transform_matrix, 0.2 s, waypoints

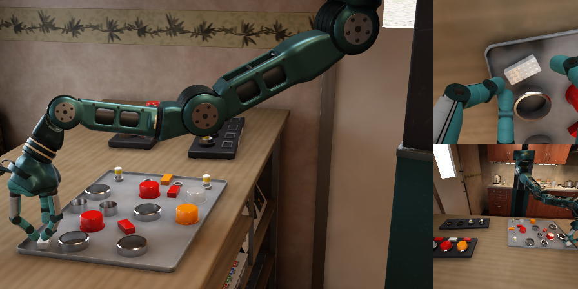R 535 443 884, 1 0 -100, -42 -91 0, 40, tips 0 -10 152, 56 33 153, -9 5 152. Base. Camera -273 1183 1405, 46 -83 -31, -88 -48 -1
matrix: 0.907 -0.422 0.006 0.535 -0.422 -0.907 -0.002 0.443 0.007 -0.001 -1.000 0.884; gripper: 0.040; thumb: 0.000 -0.010 0.152; index: 0.056 0.033 0.153; middle: -0.009 0.005 0.152
base: 0.000 0.000 0.000

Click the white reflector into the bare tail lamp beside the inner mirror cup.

matrix: 0.909 -0.418 0.005 0.534 -0.418 -0.909 -0.002 0.442 0.006 0.000 -1.000 0.869; thumb: 0.000 -0.011 0.152; index: 0.057 0.032 0.152
